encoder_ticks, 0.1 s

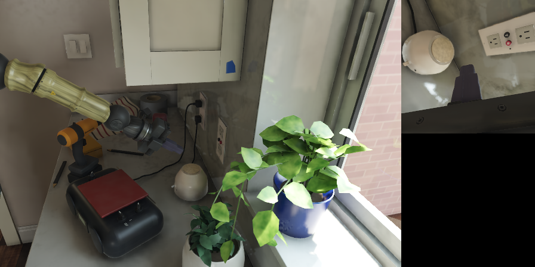R joints 46 36 16 91 -6 1 -85, 652 -384 204, 73 -36 -59, 44 -42 80, 0. Torso joints 695. Camera 137 -999 694, 62 62 -47, 72 -69 4
2567,2453,2226,3085,1983,2056,1079,0,695

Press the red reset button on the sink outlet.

2577,2519,2247,3016,1964,1960,1074,0,695
